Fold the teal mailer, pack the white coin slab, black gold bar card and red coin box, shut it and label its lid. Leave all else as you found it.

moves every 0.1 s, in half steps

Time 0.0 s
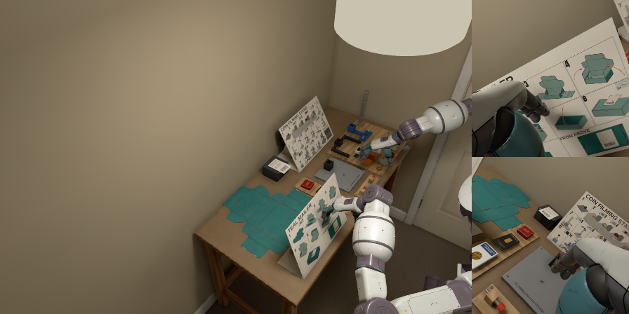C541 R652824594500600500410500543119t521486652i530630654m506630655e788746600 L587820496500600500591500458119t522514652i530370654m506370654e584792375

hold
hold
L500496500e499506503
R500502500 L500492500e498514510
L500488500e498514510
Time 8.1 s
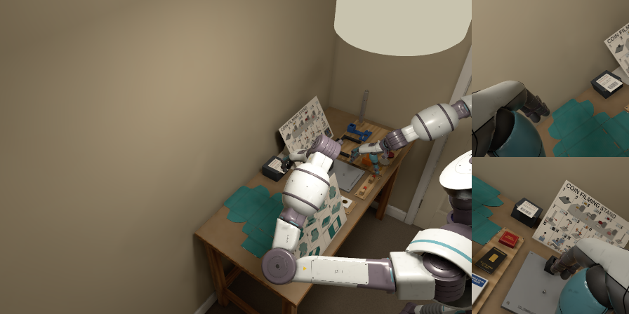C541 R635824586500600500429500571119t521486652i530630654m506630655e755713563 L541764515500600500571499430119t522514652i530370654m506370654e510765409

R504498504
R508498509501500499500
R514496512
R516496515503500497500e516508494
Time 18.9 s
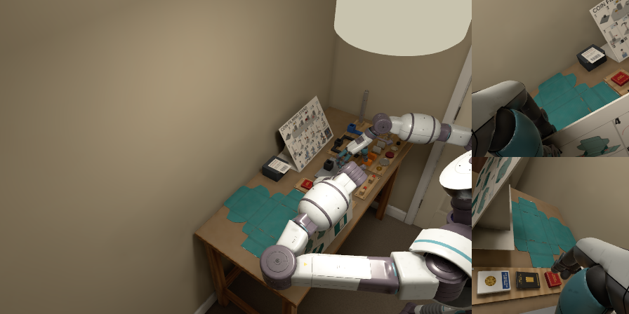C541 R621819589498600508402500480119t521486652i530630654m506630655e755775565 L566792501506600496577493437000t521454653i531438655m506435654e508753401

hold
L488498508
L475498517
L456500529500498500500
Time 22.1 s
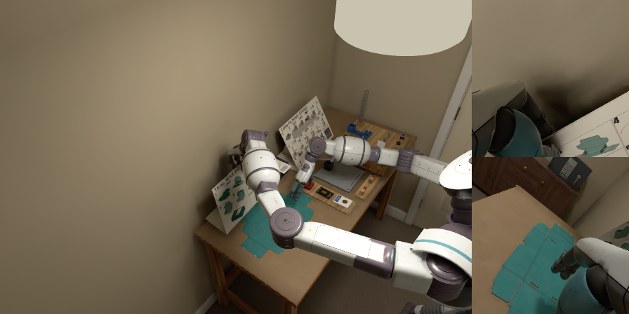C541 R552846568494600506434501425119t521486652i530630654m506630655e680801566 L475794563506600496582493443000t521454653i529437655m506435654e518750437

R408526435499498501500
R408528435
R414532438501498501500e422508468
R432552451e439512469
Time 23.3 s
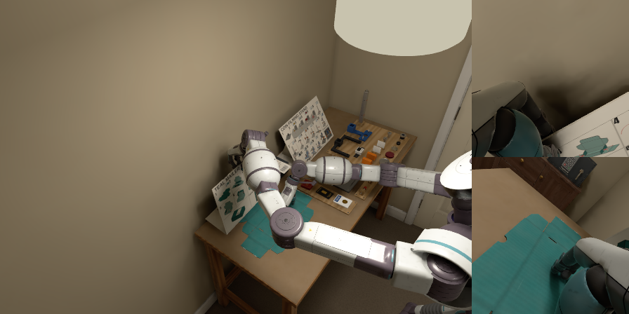C541 R530867552492600505435499424119t521486652i530630654m506630654e657810553 L475794562506600496582493443000t521454653i529437655m506435654e518750437

hold
hold
Rm500501501
hold
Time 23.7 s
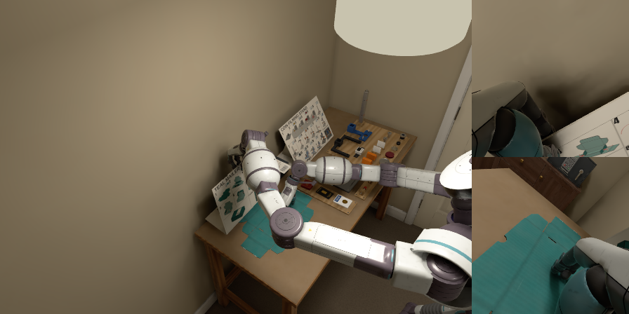C541 R529867552492600505435499424119t521486652i530630654m506630654e657810553 L475794563506600496582493443000t521454653i529437655m506435654e518750437

L497496500
hold
Rm500502501
L499498501
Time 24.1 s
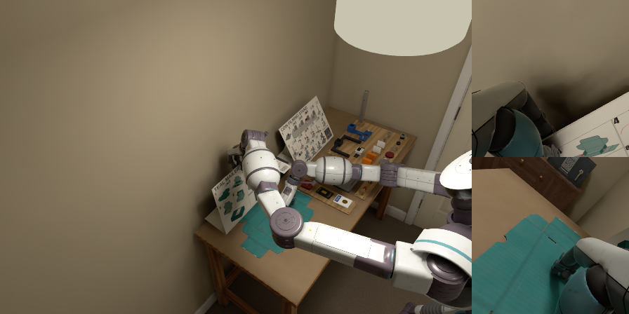C541 R529867552492600505435499424119t521486652i530630654m506630655e657810553 L475794562506600496582493443000t521454653i529437655m506435654e518750437

hold
Rm500502500
R503510494t501500500
R509510486
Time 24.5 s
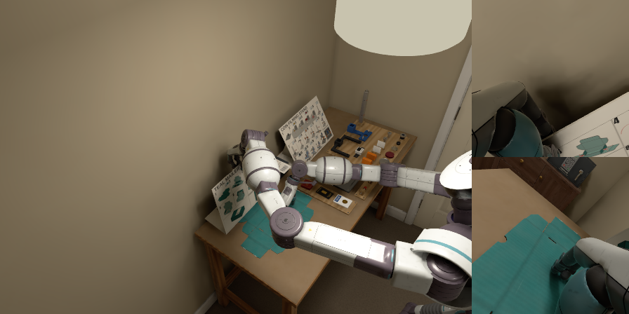C541 R530867552492600505435499424119t521486652i530630654m505629655e657811553 L475794563506600496582493443000t521454653i529437655m506435654e518750437

R518508473502498496500
R528508459m502502500
R535508447
R541508436e541514506
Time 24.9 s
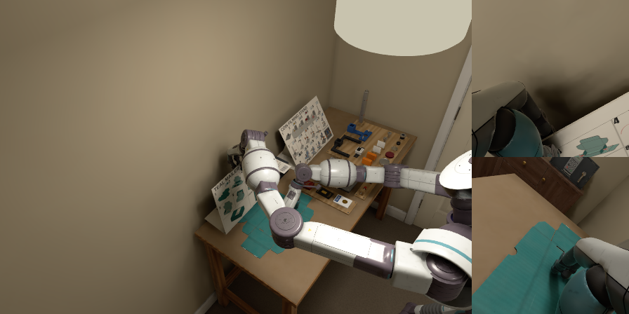C541 R534867545492600505435499424119t521485652i530630654m505632654e663813554 L475794563506600496582493443000t521454653i529437655m506435654e518750437

R546508429t501501501e544514506
R549508426m503499501
R548508424m503498501
R549508423500496497500t501502501
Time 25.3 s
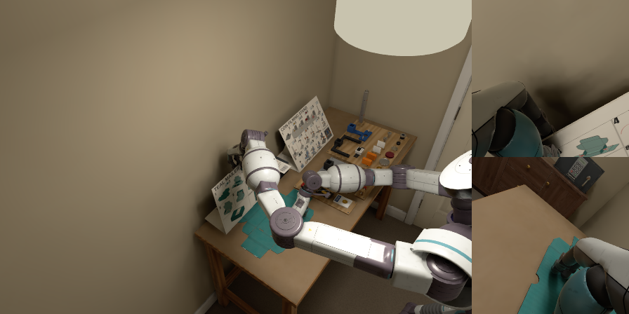C541 R543867529492600506435499424119t522486651i530630654m506633654e672817555 L475794563506600496582493443000t521454653i529437655m506435654e518750437

R549508426m502497501
R549508426
R545508430m502497500
R540508440500496494500
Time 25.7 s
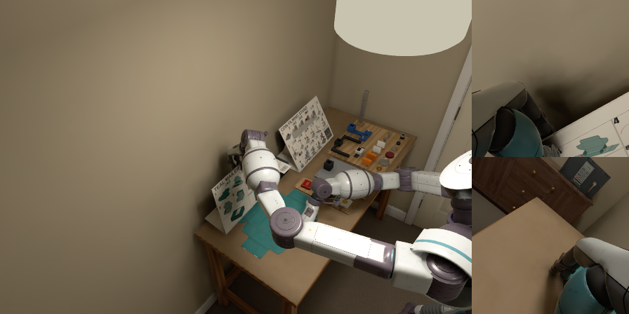C541 R551868517492599505436499423119t522487652i530630654m506631655e680820554 L475794563506600496582493443000t521454653i529437655m506435654e518750437

R531504453t499499500m501498500
R523502463m500500501
R515504475
R509504489m499500500
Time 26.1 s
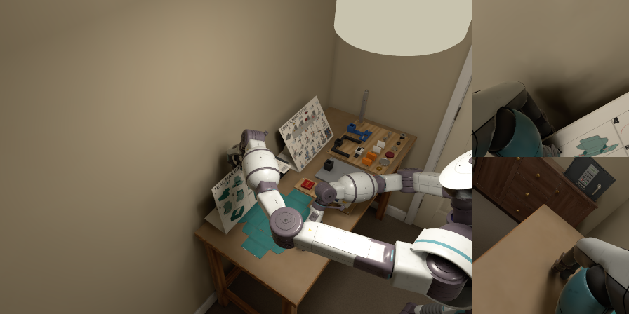C541 R556868509493600505437499422119t521487652i530630654m506630655e682822553 L475794563506600496582493443000t521454653i529437655m506435654e518750437

hold
hold
R500502500501500499500 Lt504467485
hold
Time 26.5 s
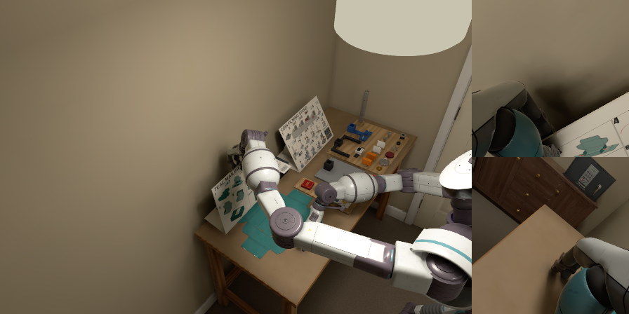C541 R556868508493600505437499423119t521487652i530630654m505630654e682822553 L475794563506600496582493443000t521454653i529437655m506435654e518750437

Rm501500501
R501498504e498490507
R501470516501508499500
R500442530500516497500
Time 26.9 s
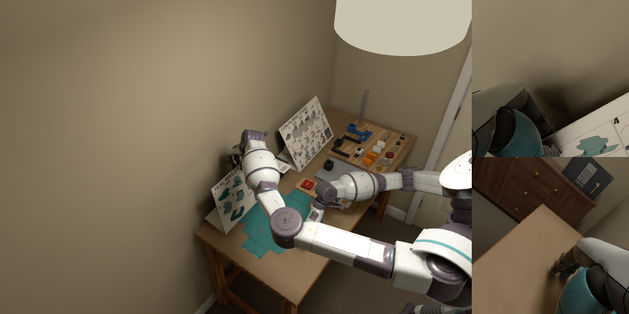C541 R556864510493600506434500425119t521487652i530630654m506630655e682821554 L475794563506600496582493443000t521454653i529437655m506435654e518750437

R499446550499528499500
R498476564497536500500
R499498574497540500500m500500499
R496498576497542500500
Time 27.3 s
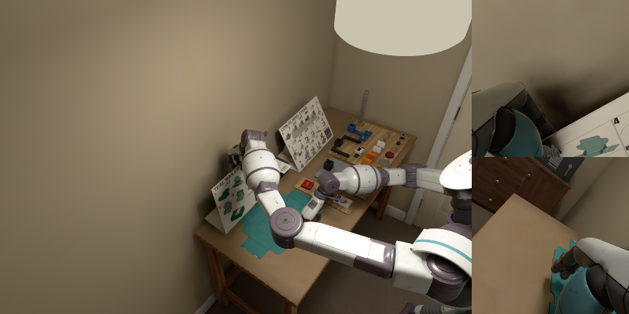C541 R556859521495600505420499440119t521487652i530630654m506630655e687818557 L475794563506600496582493443000t521454653i529437655m506435654e518750437

R498498575497542500500
R496500573497542500500
R498500575499542499500
R496498573500540500500
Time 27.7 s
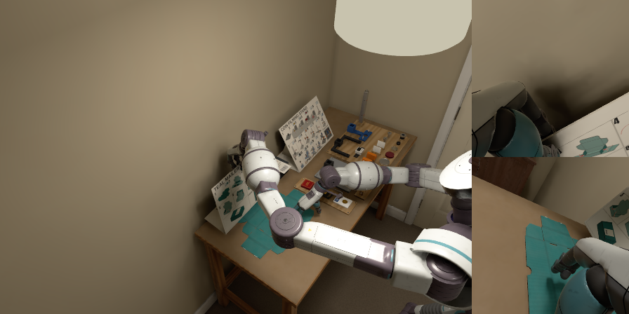C541 R555859538498600504405499469119t521487652i530630654m506630654e691818558 L475794563506600496582493443000t521454653i529437655m506435654e518750437

R496498573500540500500
R496500573499542501500
R498500575497542500500
R499500574497542500500
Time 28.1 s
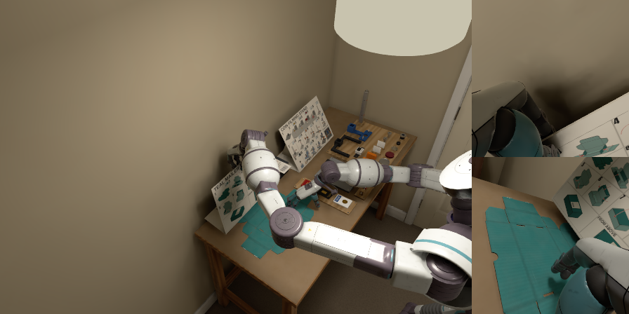C541 R554859553499600502400499497119t521487652i530630654m506630654e693819557 L475794563506600496582493443000t521454653i529437655m506435654e518750437

R498498575500542500500
R496498573500542500500
R496498573500542500500
R496498573499542499500e490498501
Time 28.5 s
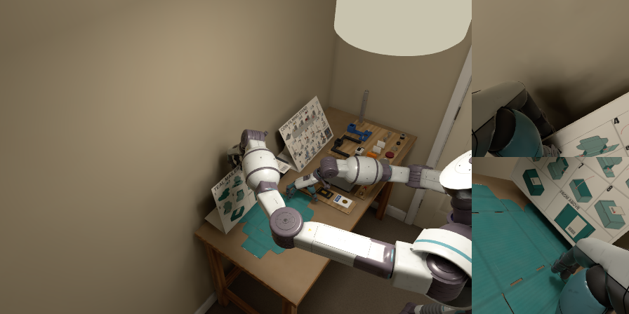C541 R554858568500600501404499526119t521487652i530630654m506630654e693820557 L475794563506600496582493443000t521454653i529437655m506435654e518750437

R498500572499540499500
R498498569500538500500
R498500545500526500500
hold
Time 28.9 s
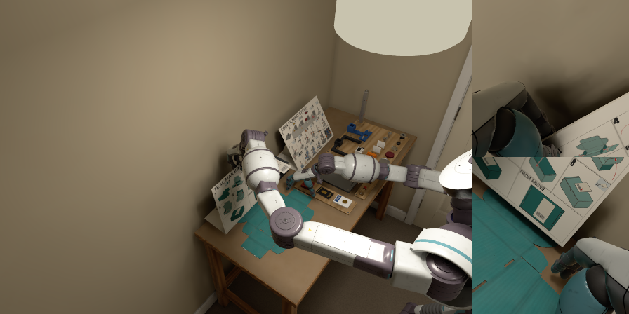C541 R553858579500600499411500546119t521487652i530630654m506630654e690819557 L475794563506600496582493443000t521454653i529437655m506435654e518750437

hold
hold
hold
hold
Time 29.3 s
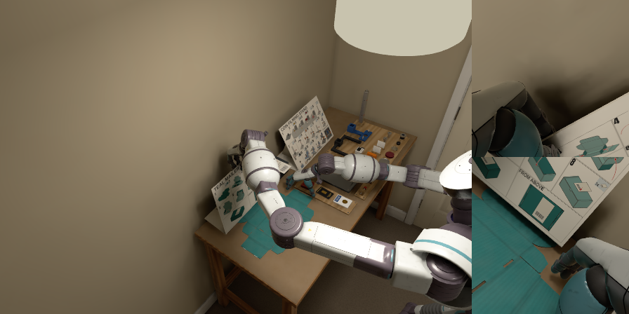C541 R553858579500600500412500547119t521487652i530630654m506630654e690819556 L475794563506600496582493443000t521454653i529437655m506435654e518750437

Rt500499499i500502499
Rt500491496i500511495m499506497
Rt498482491i500522487m499513492
Rt500475485i500525482m500523484
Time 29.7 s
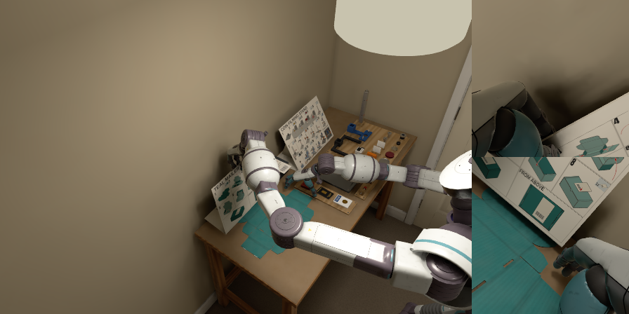C541 R553858579500600500412500547119t521474647i530644646m506639649e690819556 L475794563506600496582493443000t521454653i529437655m506435654e518750437

Rt502477482i500521482m500521483
Rt500486488i500511489
Rt500495494i500505494m500509492
Rt499498497
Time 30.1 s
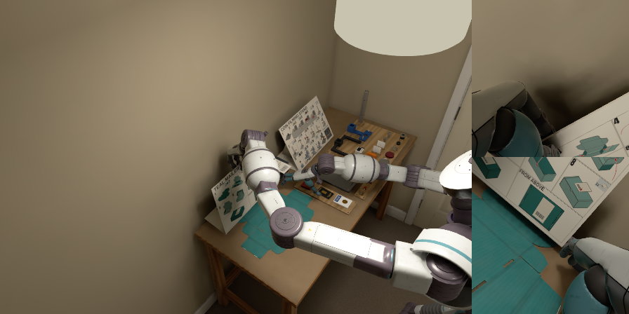C541 R553858579500600500412500547119t521456632i530659631m506658633e690819556 L475794563506600496582493443000t521454653i529437655m506435654e518750437

Lt505467485m501509496
Rt500499498
hold
R500512500501500501500t500504503i500496504m500496504
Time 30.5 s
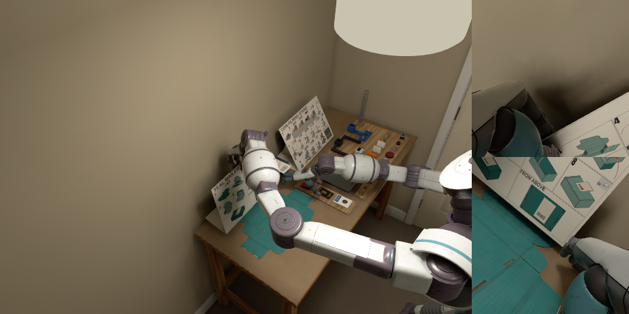C541 R553858579500600500412500547119t521455630i530660631m506660632e690819556 L475794563506600496582493443000t521454653i529437655m506435654e518750437

R500534503503500503500t500507507i500492507m500493507
R500548503503500503500t500510510i500489510m500490509
R500544503t500511509i500488510m500489509
R497530500t500511507i500489509m500489509
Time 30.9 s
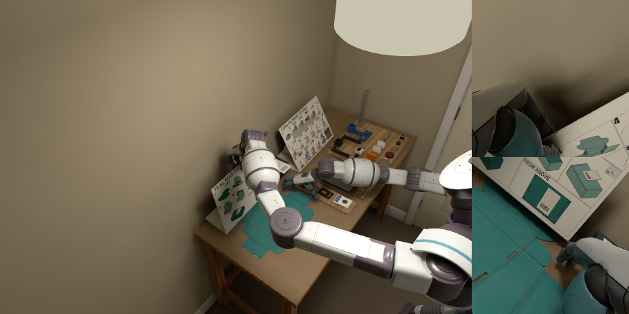C541 R553867580499600501412498547119t521466640i530647642m506648643e691822554 L475794563506600496582493443000t521454653i529437655m506435654e518750437

R499520499t500510506i500489509m500489509
R500510500i500489508m500489508
Rt500504503i500488507m500488507
Rt500502501i500492504m500494503
